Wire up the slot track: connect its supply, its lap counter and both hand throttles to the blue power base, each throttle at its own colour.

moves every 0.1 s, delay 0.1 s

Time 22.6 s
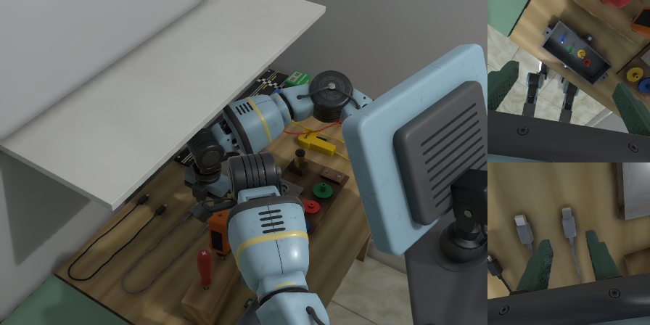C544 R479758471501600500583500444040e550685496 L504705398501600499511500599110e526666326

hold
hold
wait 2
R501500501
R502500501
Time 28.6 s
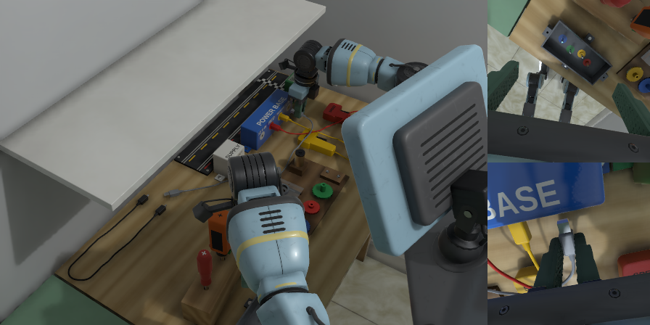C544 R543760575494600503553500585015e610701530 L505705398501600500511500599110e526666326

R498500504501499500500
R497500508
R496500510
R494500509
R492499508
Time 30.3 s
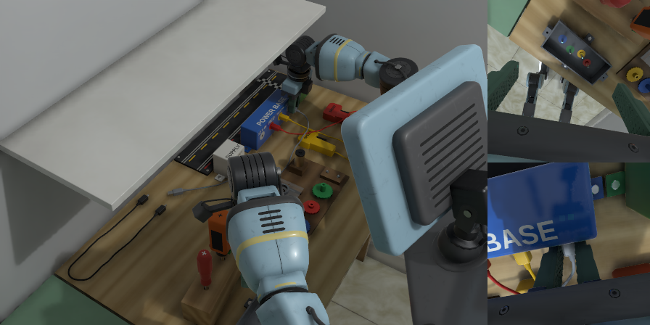C544 R538760580495600503552500586015e599697528 L504705398501600499511500599110e526666326

R499501501501499501519
hold
hold
R500500500
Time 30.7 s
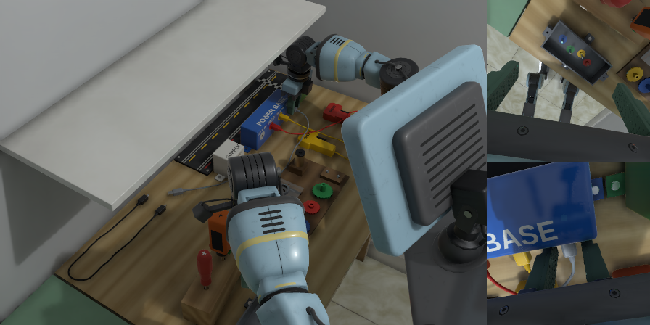C544 R538760580495600503551500586034e600698528 L504705398501600500511500599110e526666326

hold
hold
R502495499
R503489496500500500504
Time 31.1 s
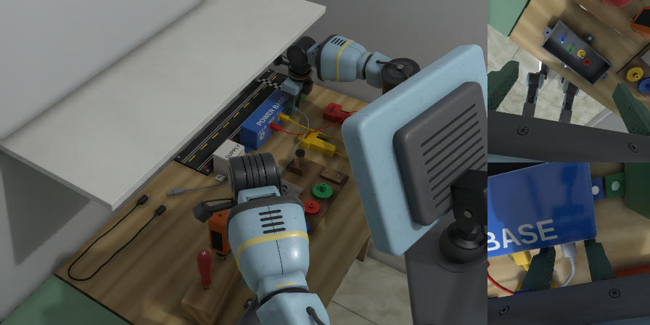C544 R538760580494600504551500586034e600698528 L505705398501600500511500599110e526666326

R501484489500498501500
R496481481500496501506
R488485469501494502500
R479492458501491503500
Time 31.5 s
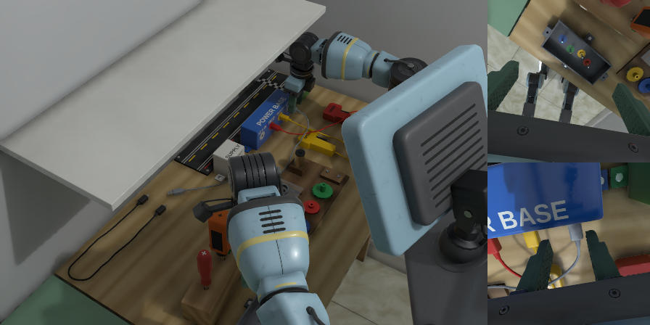C544 R538753574493600504548500588040e608698529 L505705398501600499511500599110e526666326

R473497452501490503500
R471499450501490503500
R470499447501489503500
R470499447500489503500
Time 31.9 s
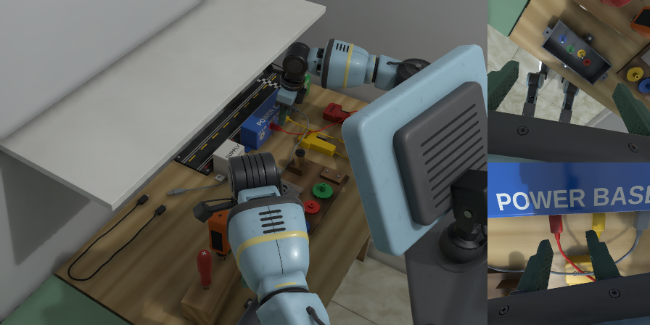C544 R528752556488599505536499593040e609698529 L505705398501600499511500599110e526666326

R470500447500489504500e486495499
R470501446500489504500e482493497
R470501446500490504500e477487495
R469498446500490504500e474485493
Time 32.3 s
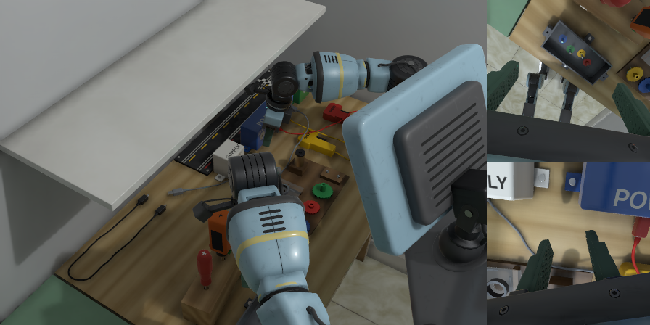C544 R515752532482598504520499598040e602695528 L505705398501600499511500599110e526666326

R470499446500489504500e472487492
R470500448500489504500e470488490
R466500454500489504500e466488487
R461500463499489503500
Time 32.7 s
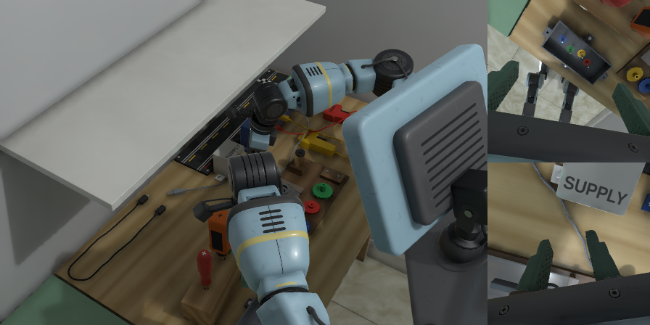C544 R502751509476597502504499600040e590689525 L505705398501600500511500599110e526666326

R453499478499489504500
R446500492500489504500
R443500501500490504500
R443501505499490504500
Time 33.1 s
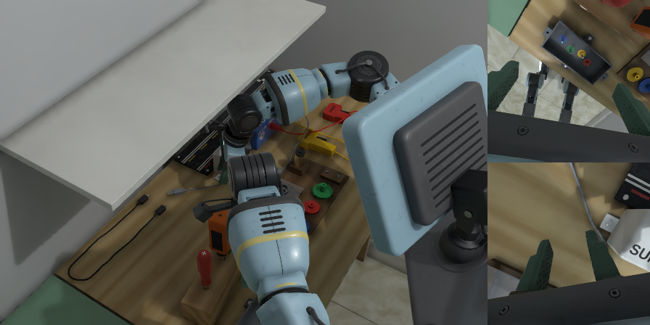C544 R482751498472596497487500599040e572686516 L505705398501600499511500599110e526666326

R449505506499491504500
R458511506500492503500
R472513504501494503500
R485511503500496502500
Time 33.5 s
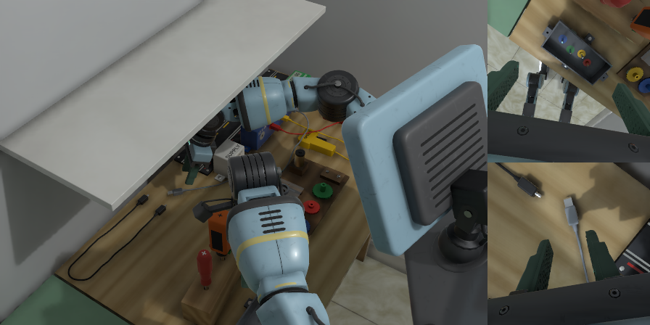C544 R460754499468594491474501596040e554692503 L505705398501600499511500599110e526666326

R495506503
R499502502
hold
hold
hold
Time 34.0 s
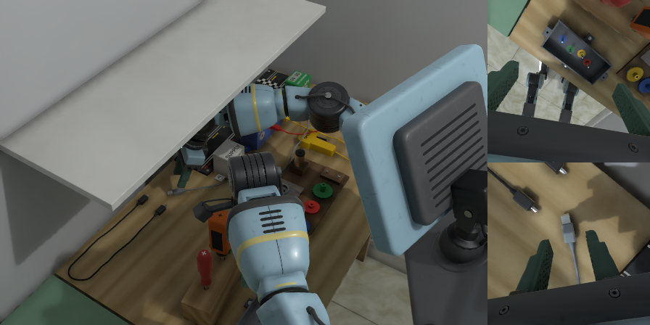C544 R456757499467594489470500595040e551696500 L505705398501600500511500599110e526666326

hold
R500500501
hold
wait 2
R500506499
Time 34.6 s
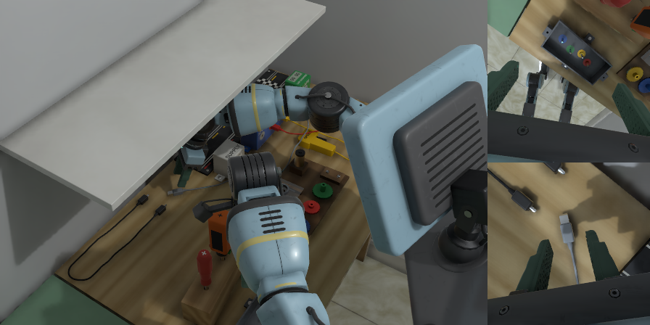C544 R456757499467594490470500596040e551696500 L505705398501600500511500599110e526666326

R499514498
R498520497501500500500
R497521497501501501500
R499517498
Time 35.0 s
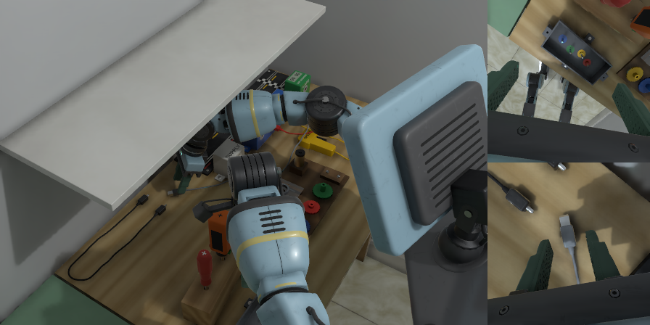C544 R456764498467594490471499596040e550698499 L505705398501600500511500599110e526666326

R500511499
R500505500
hold
hold
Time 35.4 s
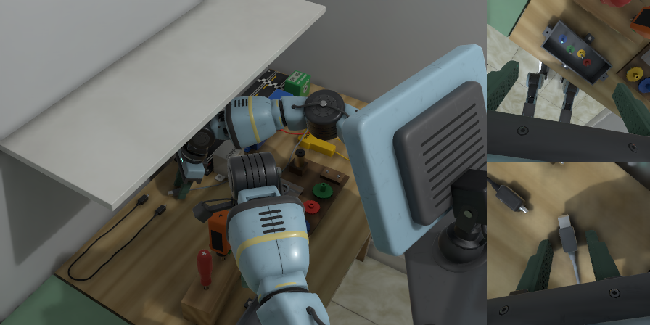C544 R455768498466594491471499596040e550701499 L505705398501600500511500599110e526666326

R500500500500500500468
hold
hold
hold
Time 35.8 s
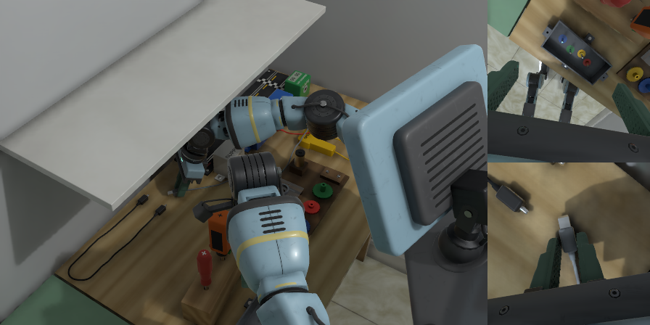C544 R455768498466594491471499596016e550701499 L505705398501600500511500599110e526666326

hold
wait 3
R501494500500501500500
R503488500500504500500
R507478501500511500500
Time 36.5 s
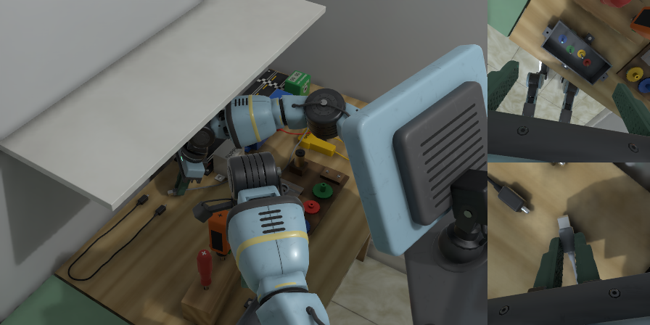C544 R456766498466594491473499596015e550700499 L504705398501600499511500599110e526666326

R513471502499518500500
R520467502499525500500
R526470502499530499500e522471514
R532479502499532499500
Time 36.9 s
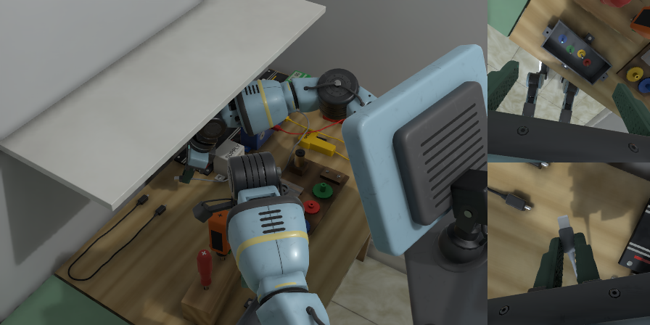C544 R462754499465594501503500600015e556689504 L505705398501600500511500599110e526666326

R537488502500533499500
R541495502500533500500
R544497503499533500500
R543495510499531500500
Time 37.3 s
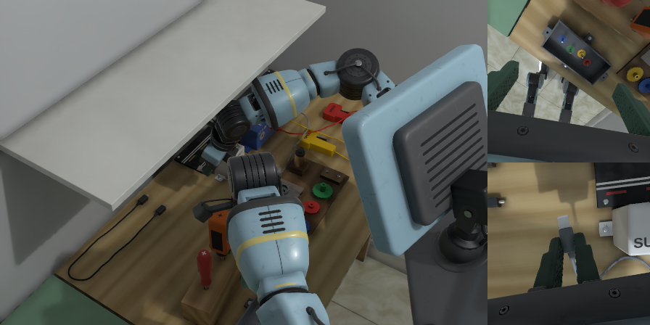C544 R479749500469594517549500587015e567679510 L505705398501600500511500599110e526666326

R540490517499529499500
R538490528499527499500
R537492538500526499500
R538496544500525499500e530509517
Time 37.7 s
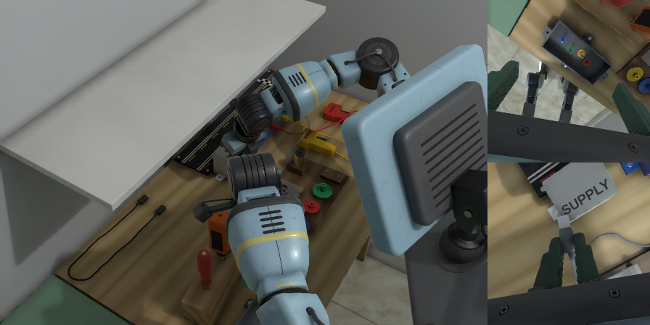C544 R496745510479594527581501559015e578675516 L505705398501600500511500599110e526666326

R538500545500524499500e530514517
R537505545500521500500
R536508544500517500500
R535508544
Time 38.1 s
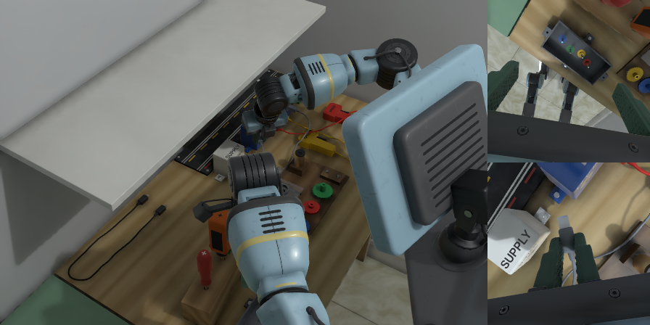C544 R513746530490594532596501529015e592681523 L505705398501600500511500599110e526666326

R533506545501500499500
R532504546501494499500
R532502546500490500500
R532501547500489500500
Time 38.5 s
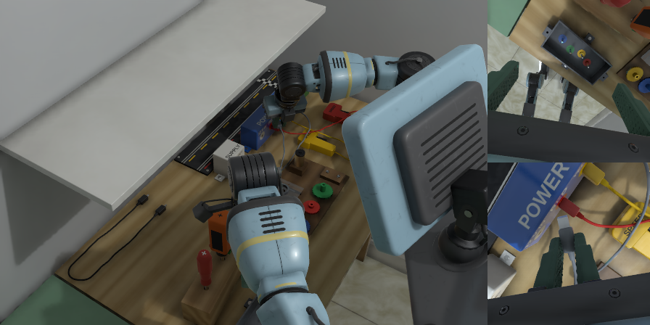C544 R527748550490594532595500530015e608693529 L505705398501600500511500599110e526666326

R532501547501489500500
R532500547501489500500
R532500548501488499500e515527496
R531499549501485499500e510515497
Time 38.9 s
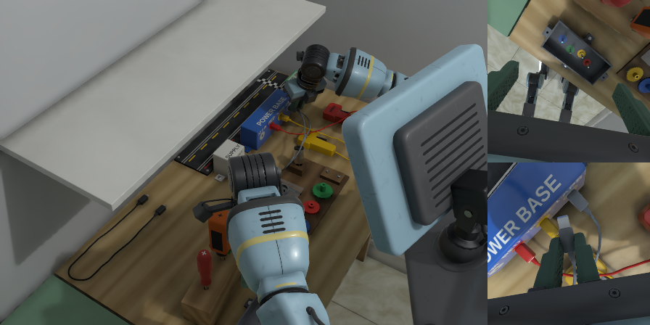C544 R541748571484594529589501546015e620714529 L505705398501600500511500599110e526666326

R529500548501482500500e506510498
R525504545501480501500e503504499
R521509540502478501500
R517517531502479500500
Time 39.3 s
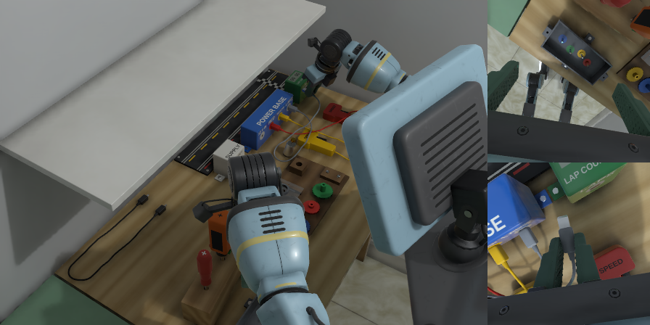C544 R553750590476594524573501569015e623718528 L505705398501600500511500599110e526666326

R512522522501482500500
R507520514501487500500
R503513508501492500500
R501506504
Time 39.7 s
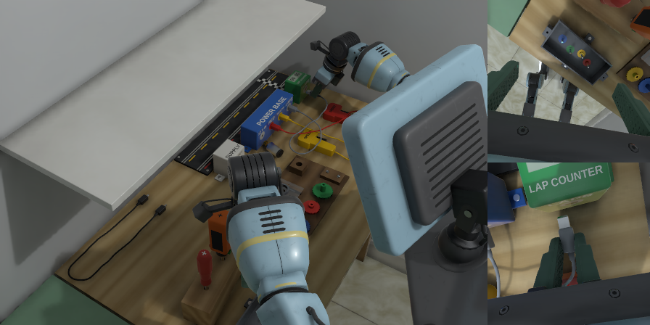C544 R558759599470594519555501584015e622718528 L505705398501600500511500599110e526666326

hold
R500500500
hold
hold
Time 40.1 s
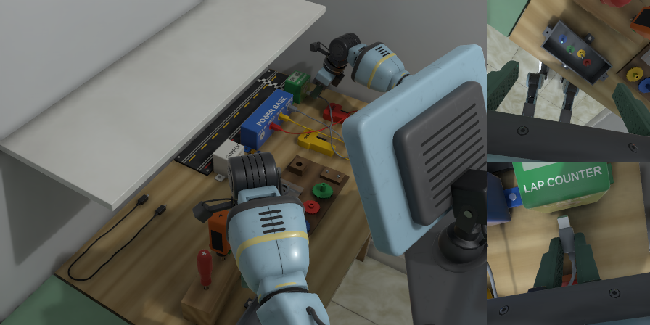C544 R558759600470594519553500585015e622717529 L505705398501600500511500599110e526666326

hold
R500500499
hold
hold
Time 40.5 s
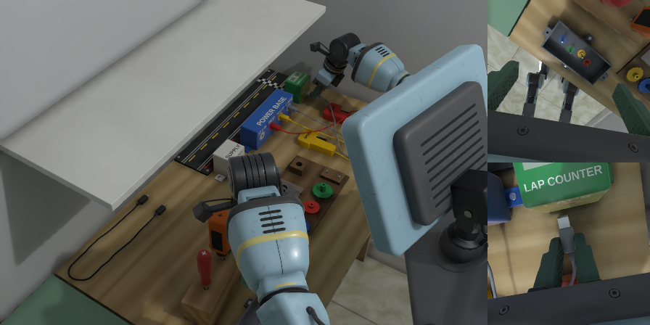C544 R558759599470594519553500585015e622717529 L505705398501600500511500599110e526666326

hold
hold
hold
hold
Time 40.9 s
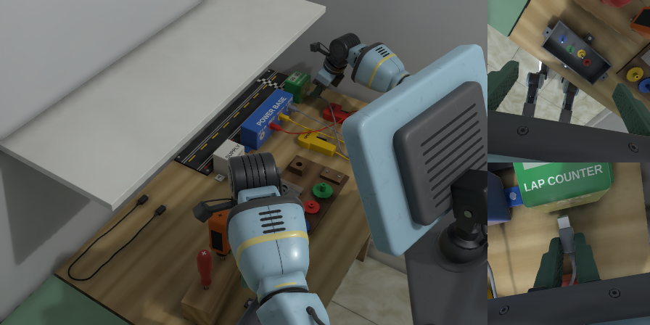C544 R558759599470594519553500585015e622717528 L505705398501600500511500599110e526666326

hold
hold
R499500504
R498499508
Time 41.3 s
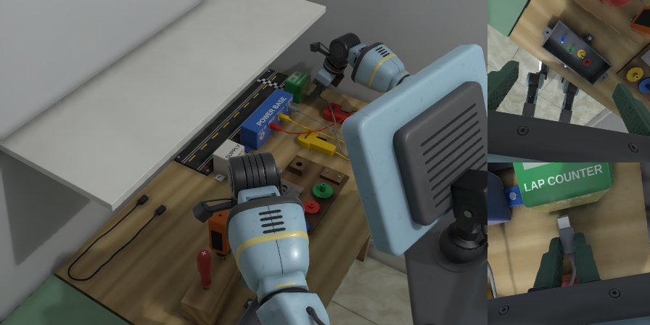C544 R558760599470594519553500585015e622717528 L505705398501600500511500599110e526666326

R496499509501499501500
R495499508
R493500507500499500500
R492498508500501500500
